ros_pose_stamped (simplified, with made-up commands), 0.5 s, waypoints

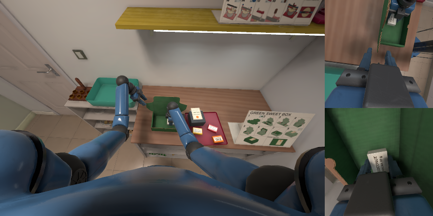R 525 -46 892, 1 -1 -100, 100 1 1, 51. L 590 167 1073, -1 -49 -87, -100 0 1, 40. Base. Camera 101 3 1735, 55 3 -83, 5 -100 0
right_pose: {position: {x: 0.5250, y: -0.0458, z: 0.8917}, orientation: {x: 0.705, y: 0.709, z: 0.000, w: 0.007}}
right_gripper: {position: 0.0513}
left_pose: {position: {x: 0.5904, y: 0.1674, z: 1.0726}, orientation: {x: 0.684, y: -0.684, z: 0.177, w: 0.183}}
left_gripper: {position: 0.0402}
base: {forward: 0.0000, left: 0.0000, turn_left: 0.000}

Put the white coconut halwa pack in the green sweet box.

right_pose: {position: {x: 0.5245, y: -0.0461, z: 0.8888}, orientation: {x: 0.705, y: 0.709, z: -0.001, w: 0.006}}
right_gripper: {position: 0.0683}
left_pose: {position: {x: 0.5902, y: 0.1680, z: 1.0726}, orientation: {x: 0.684, y: -0.684, z: 0.177, w: 0.183}}
base: {forward: -0.0001, left: 0.0000, turn_left: 0.000}
